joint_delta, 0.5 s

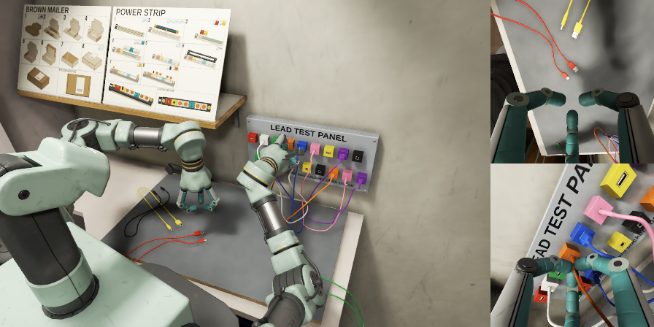R joints 56 -5 -46 83 8 -76 -115, 728 73 249, 97 17 -20, -20 -5 -98, 4, tips 0 -8 132, 11 7 134, -8 6 134. L joints 98 45 -95 110 -119 107 68, 469 215 141, 1 0 -100, 79 61 0, 23, tips 0 19 133, 17 -9 133, -17 -10 133. Torso joints 326. Base. Camera -52 -350 799, 66 50 -56, 57 -82 -6

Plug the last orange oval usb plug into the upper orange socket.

R520496493447491542501512t500518484i473484472m525484472 L498498499492501498494501t500500500i500501500m500500500 B500500500
